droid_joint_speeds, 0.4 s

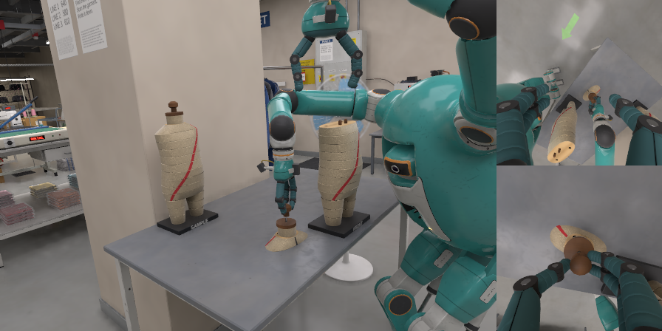R joints 118 45 -86 101 95 -80 -158, 476 -29 831, 0 0 -100, -52 -86 0, 23, tips 0 -20 145, 12 20 146, -12 20 146. L joints 154 74 -81 92 -53 115 45, 428 204 1184, 0 0 -100, 97 -25 0, 89, tips 0 54 146, 12 -52 147, -12 -53 147. Torso joints 379. Base. Camera 659 878 1195, -9 -97 -24, -99 11 -7

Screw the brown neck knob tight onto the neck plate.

[-0.03, -0.03, -0.02, -0.02, -0.04, 0.03, 0.00, 0.93, 0.000, 0.000, 0.000, 0.000, 0.000, 0.000, 0.000, 0.000, 0.000, 0.00, 0.00, 0.00, 0.00, 0.00, 0.00, 0.00, 0.29, 0.000, 0.000, 0.000, 0.000, 0.000, 0.000, 0.000, 0.000, 0.000, 0.000, 0.000, 0.000, 0.000]
